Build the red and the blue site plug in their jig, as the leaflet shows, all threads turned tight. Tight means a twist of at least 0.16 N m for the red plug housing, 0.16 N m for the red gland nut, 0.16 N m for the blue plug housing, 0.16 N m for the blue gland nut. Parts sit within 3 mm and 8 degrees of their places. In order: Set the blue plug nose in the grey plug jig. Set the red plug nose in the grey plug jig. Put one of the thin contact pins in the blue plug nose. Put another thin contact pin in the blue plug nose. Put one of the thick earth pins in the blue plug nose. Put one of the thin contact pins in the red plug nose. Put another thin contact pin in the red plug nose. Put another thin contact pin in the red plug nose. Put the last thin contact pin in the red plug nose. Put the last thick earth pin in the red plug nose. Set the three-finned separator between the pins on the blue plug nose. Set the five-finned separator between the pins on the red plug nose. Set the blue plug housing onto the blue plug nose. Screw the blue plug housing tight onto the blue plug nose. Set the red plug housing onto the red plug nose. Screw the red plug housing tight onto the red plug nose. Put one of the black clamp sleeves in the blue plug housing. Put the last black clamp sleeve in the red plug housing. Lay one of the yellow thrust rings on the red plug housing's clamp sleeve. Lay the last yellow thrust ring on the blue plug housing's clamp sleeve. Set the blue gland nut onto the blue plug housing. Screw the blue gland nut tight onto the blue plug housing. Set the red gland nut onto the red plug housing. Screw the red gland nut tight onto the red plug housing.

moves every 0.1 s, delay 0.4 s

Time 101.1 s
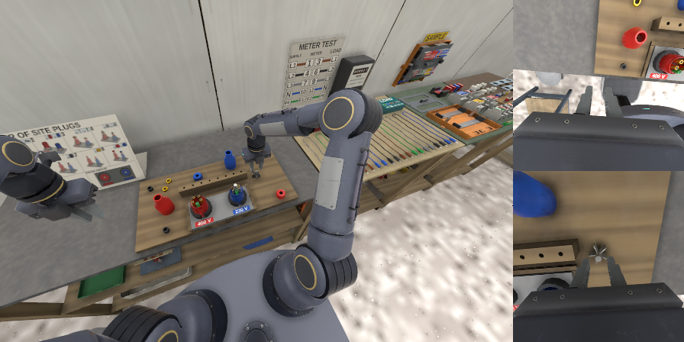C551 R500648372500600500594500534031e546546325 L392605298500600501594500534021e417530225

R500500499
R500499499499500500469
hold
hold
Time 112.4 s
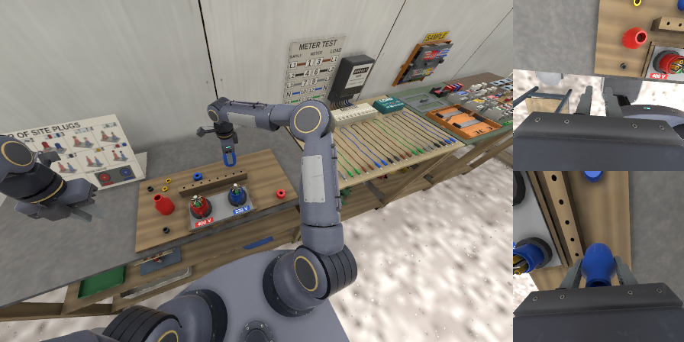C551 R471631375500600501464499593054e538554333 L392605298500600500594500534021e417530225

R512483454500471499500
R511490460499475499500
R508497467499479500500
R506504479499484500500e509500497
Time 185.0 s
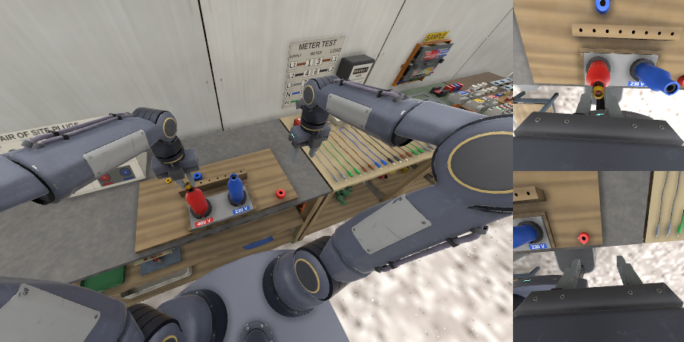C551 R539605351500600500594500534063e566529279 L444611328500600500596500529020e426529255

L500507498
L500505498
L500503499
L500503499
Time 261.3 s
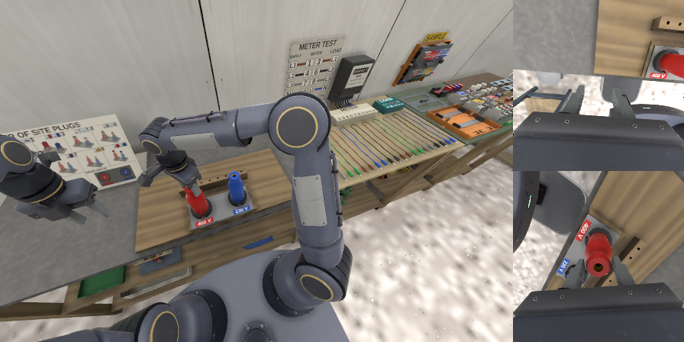C551 R445619328500600500407500537048e519539312 L392605298500600500594499534048e418529225

hold
R501499499500500501460
R501499499500501501460
R501499499500501500460
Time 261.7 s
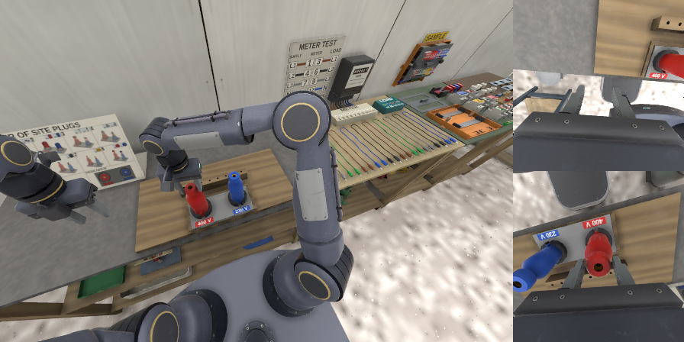C551 R445619328500600500403500477048e520541316 L392605298500600500594499534048e418529225

hold
hold
R501500500500500500490
R501500500500501500490
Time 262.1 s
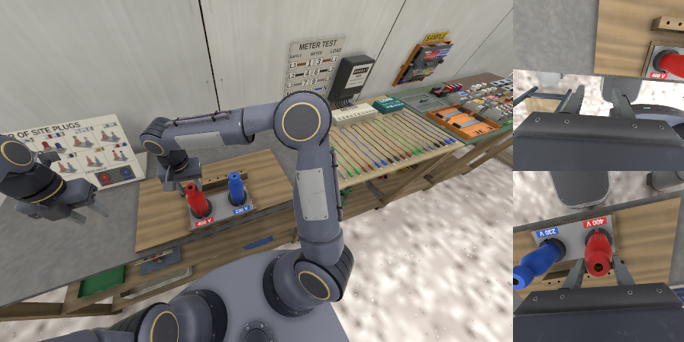C551 R445619328500600500403500477048e520541316 L392605298500600500594499534048e418529225

R501500500500507501490
R502501499500517501500
R501501499500533500500
R501501499500546500500
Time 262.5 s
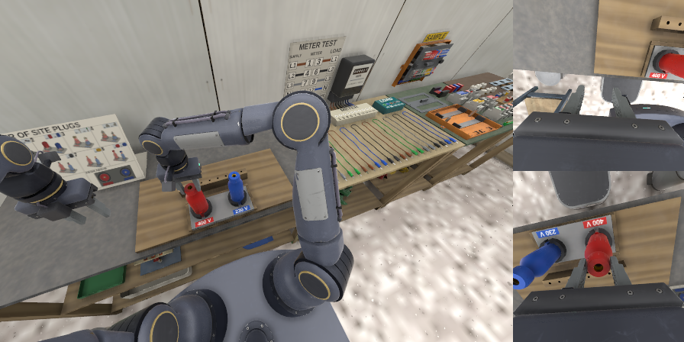C551 R445619328500600500403500477040e520541316 L392605298500600500594499534048e418529225

R501501500500554500500
R501501500500555500500
R501501500500556500500
R502501499500556500500
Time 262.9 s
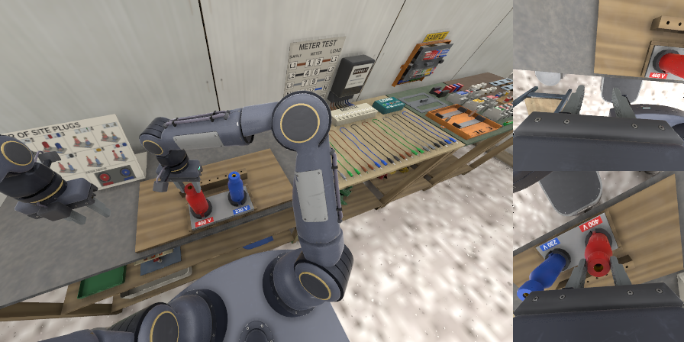C551 R445619328500600500404500528040e519540313 L392605298500600500594499534048e418529226

R502501499500555500500e493493484
R502501499500555500500
R501501499500555500500
R502501499500556500500
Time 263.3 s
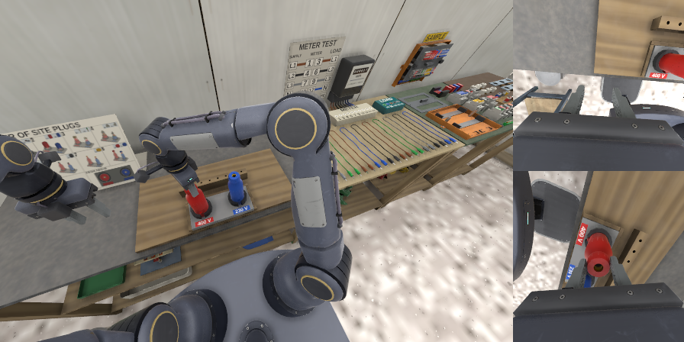C551 R445619328500600500443500582040e517537308 L392605298500600500594499534048e418529226

R502501499500556500500
R502501499500556500500
R501501499500555500500
R501500499500555500500
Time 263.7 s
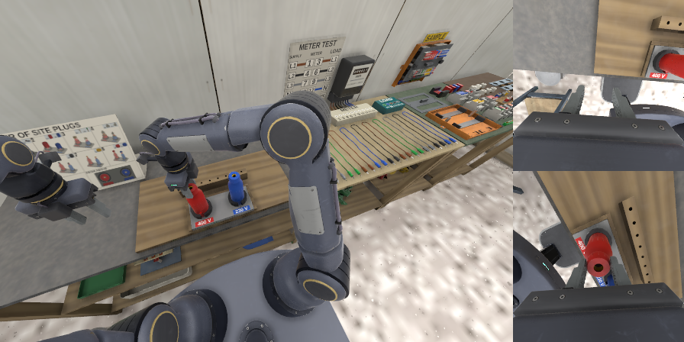C551 R445619328500600500517500599040e515535302 L392605298500600500594499534048e418529226

R502500499500555500500
R502500499500555500500
R501500499500554500500
R501500499500556500500
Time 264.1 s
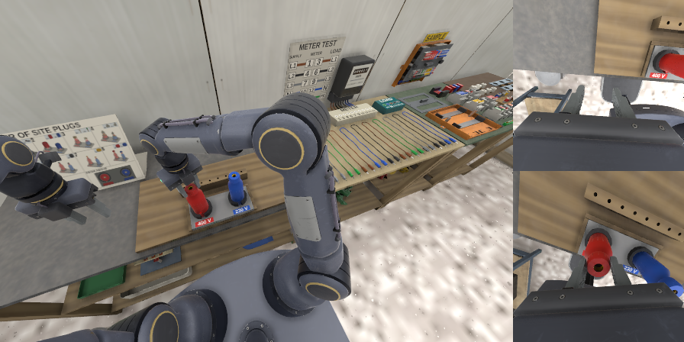C551 R445619328500600500582500558040e512534296 L392605298500600500594499534048e418529226

R501500499500555500500
R501500499500555500500
R501500499500555500500
R501500499500553500500
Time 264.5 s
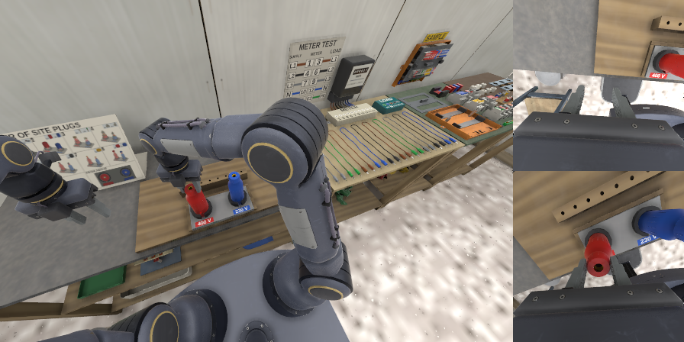C551 R445619328500600500599500484040e509533291 L392605298500600500594499534048e418529226

R501500499500544500500
R501500499500535500500
R501500499500529500500
R502500499500526500500e493502489
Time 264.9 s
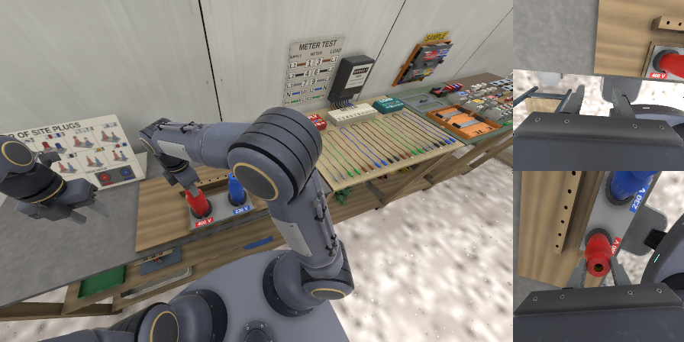C551 R445619328500600500560500420040e505534285 L392605298500600500594499534048e418529226

R502500499500517500500
R502500499500507500500
hold
hold
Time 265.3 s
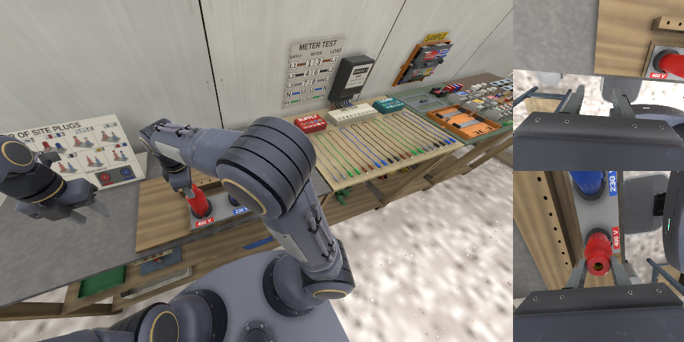C551 R445619328500600500520500402040e502534281 L392605298500600500594499534048e418529226

R502500499500509500500
R502500499500516500500
R501500499500516500500
R501500499500511500500
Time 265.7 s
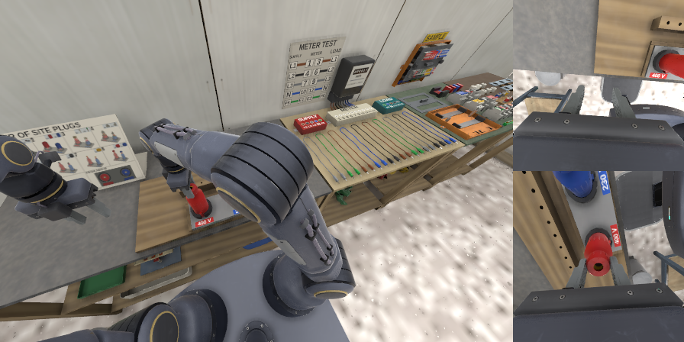C551 R445619328500600500515500401039e502534280 L392605298500600500594499534048e418529226

R502500499500507500500
hold
hold
R501500499500501500510
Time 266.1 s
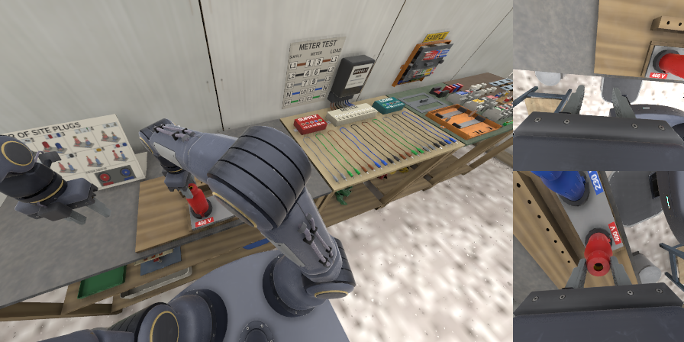C551 R445619328500600500498500400041e501535279 L392605298500600500594499534048e418529226

R501500499500501500509
hold
hold
hold
hold
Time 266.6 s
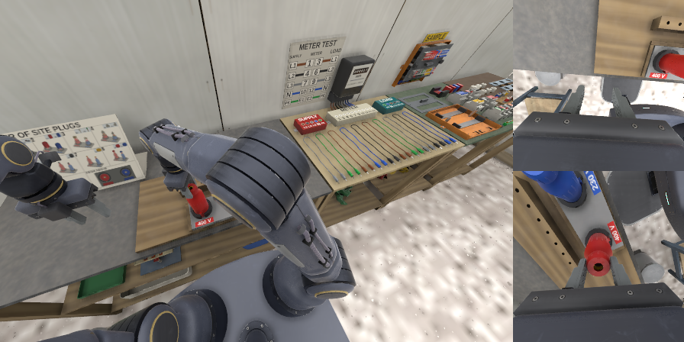C551 R445619328500600500496500400040e501535278 L392605298500600500594499534048e418529226

hold
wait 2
R502499500
hold
R502499500
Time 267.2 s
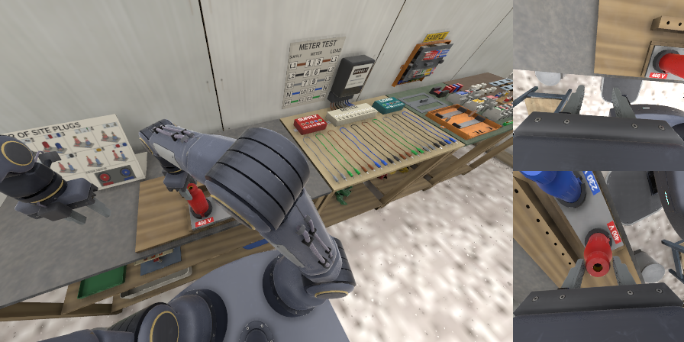C551 R445620328500600500495500400049e500535278 L392605298500600500594499534048e418529226

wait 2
R502489500
R503479500
R507476501500495500500
R515480502500489500500
R529484506500481500500
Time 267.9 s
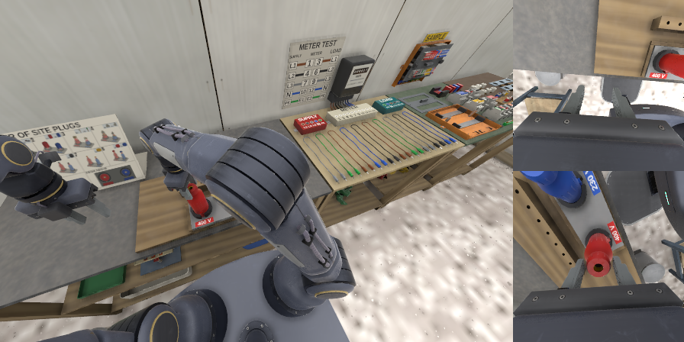C551 R445618328500600500495500400049e501534278 L392605298500600500594499534048e418529226

R542486510500475500500
R550489512500471500500
R553491512500469500500
R553493513500469500500
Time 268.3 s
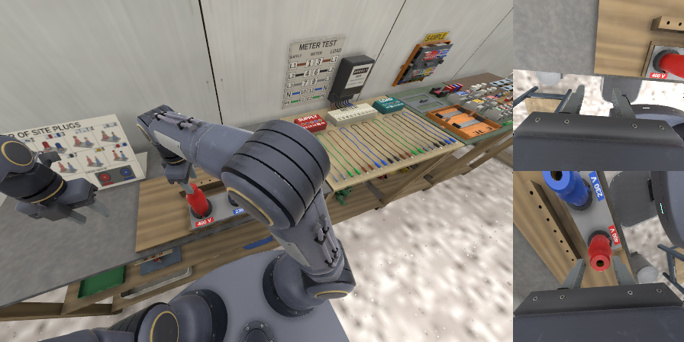C551 R451610329500600500510500400049e509531279 L392605298501600500594499534048e418529226

R555494513500468500500
R555496513500469499500
R555497513500469499500
R555497513500468499500
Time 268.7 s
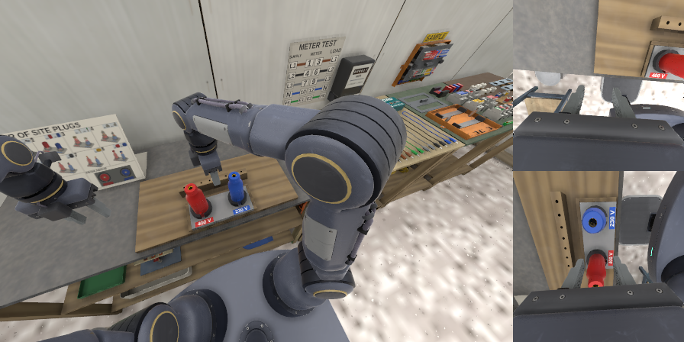C551 R471606334499600500550501413049e527526282 L392605298501600500594499534048e417529226

R554497513500469500500
R554498513500469500500
R553499513500469499500
R554499513500468499500
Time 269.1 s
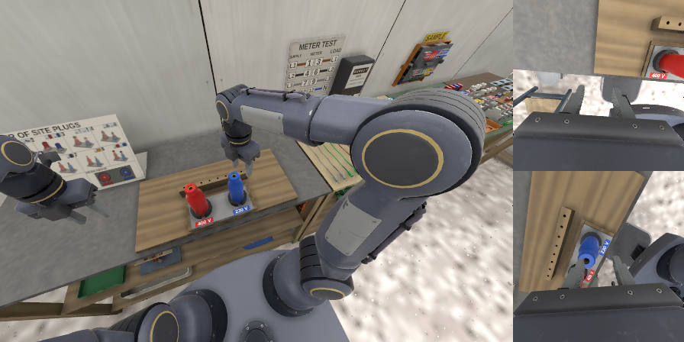C551 R494605340500600500583500444049e545526284 L392605298501600500594499534048e417529226

R553499513500468500500
R553499512500469500500
R550500511500470499500
R542500509501475499500
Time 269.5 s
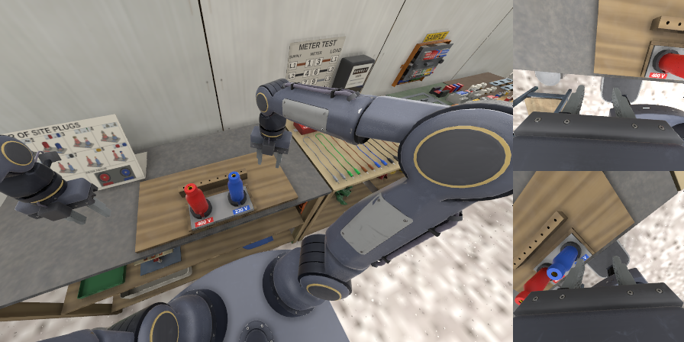C551 R516604346500600500599500485049e558528282 L392605298500600500594499534048e417529226

R532501507501481500500
R518500504500490500500
hold
hold
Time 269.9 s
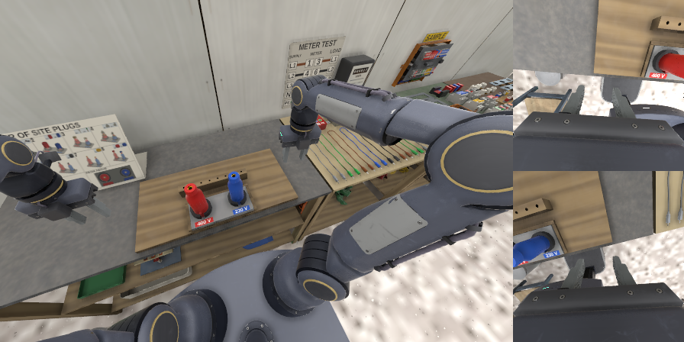C551 R535605350500600500597500525049e565529280 L392605298500600500594499534048e417529226

hold
hold
hold
R499500499
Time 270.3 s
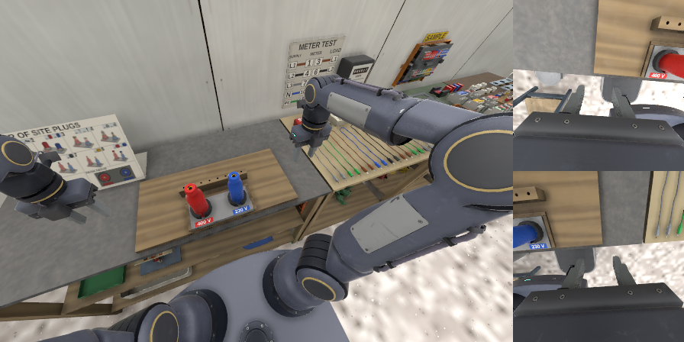C551 R540605352500600500594501534049e565529280 L392605298500600500594500534048e417529226

R499500498
hold
hold
hold
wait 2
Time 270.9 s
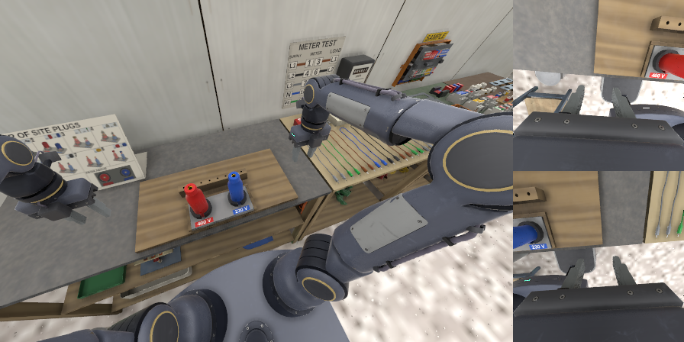C551 R540605352500600500594500534049e565529280 L392605298500600500594500534048e417529226

hold
hold
hold
hold
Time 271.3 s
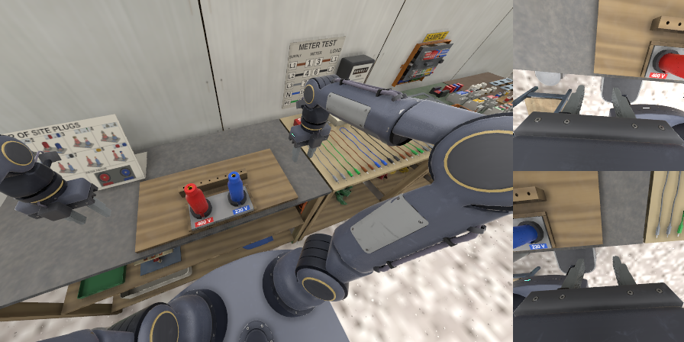C551 R540605351500600500594500534049e565529280 L392605298500600500594500534048e417529226

hold
hold
hold
hold
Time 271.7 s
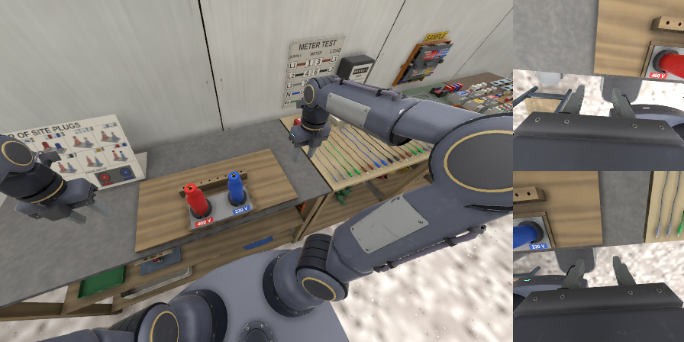C551 R540605351500600500594500534049e565529280 L392605298500600500594500534048e417529226

done
